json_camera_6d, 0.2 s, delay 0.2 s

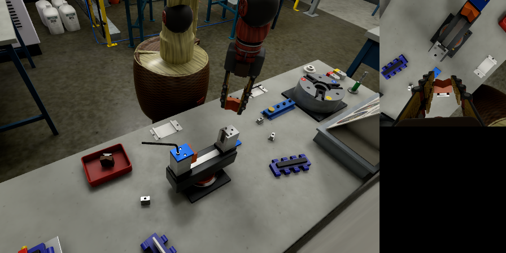R 130 -70 696, -6 67 74, -96 -24 14, 39. Camera 692, 7 -68 -73
{"arm": {"position": [0.130, -0.070, 0.696], "rotation": [-0.271, 0.701, -0.659, -0.961, -0.240, 0.140], "gripper": 0.039}}

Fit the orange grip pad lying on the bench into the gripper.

{"arm": {"position": [0.087, -0.009, 0.635], "rotation": [-0.812, 0.392, -0.433, -0.580, -0.627, 0.520], "gripper": 0.030}}
